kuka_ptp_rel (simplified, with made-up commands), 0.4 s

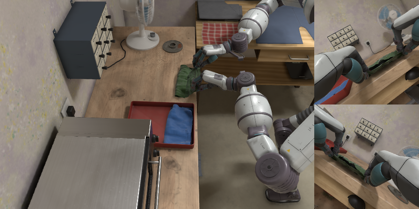R joints 49 69 -57 132 -26 -44 90, 628 -213 861, 60 17 -79, 77 17 62, 0, tips 17 51 153, 27 62 154, 6 63 156. L joints 74 37 -84 128 -23 -75 84, 632 -43 866, 59 -17 -79, -77 16 -62, 0, tips 15 -49 152, 26 -62 154, 6 -63 156. Torso joints 436. Base. Camera 700 984 1855, 9 -67 -74, -100 -9 -4

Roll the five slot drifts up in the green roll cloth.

R: PTP_REL {A1 14.05, A2 0.76, A3 -4.30, A4 -1.58, A5 31.95, A6 -0.05, A7 -16.23}
R: SET_thumb({thumb_x -0.9, thumb_y -0.7, thumb_z -0.1})
L: PTP_REL {A1 6.32, A2 0.11, A3 4.68, A4 -1.31, A5 23.89, A6 0.82, A7 -4.81}
